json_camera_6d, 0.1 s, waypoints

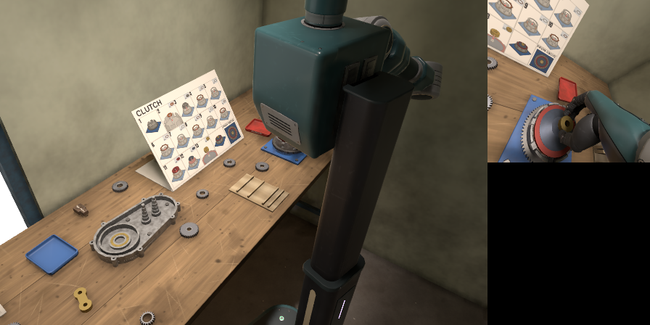R 188 -144 1440, -1 79 61, -64 -47 60, 25, tips 16 26 124, 24 67 125, 6 67 124, -10 43 56, -22 42 51. Base. Camera 861, 2 -79 -61
{"arm": {"position": [0.188, -0.144, 1.440], "rotation": [-0.766, 0.382, -0.517, -0.642, -0.472, 0.604], "gripper": 0.025, "thumb": [0.016, 0.026, 0.124], "index": [0.024, 0.067, 0.125], "middle": [0.006, 0.067, 0.124], "ring": [-0.010, 0.043, 0.056], "little": [-0.022, 0.042, 0.051]}, "base": [0.000, 0.000, 0.000]}

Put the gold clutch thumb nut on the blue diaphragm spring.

{"arm": {"position": [0.187, -0.139, 1.441], "rotation": [-0.762, 0.382, -0.523, -0.647, -0.469, 0.601], "gripper": 0.011, "thumb": [0.016, 0.037, 0.121], "index": [0.023, 0.062, 0.124], "middle": [0.006, 0.061, 0.122], "ring": [-0.010, 0.042, 0.057], "little": [-0.021, 0.041, 0.051]}, "base": [0.000, -0.001, 0.000]}
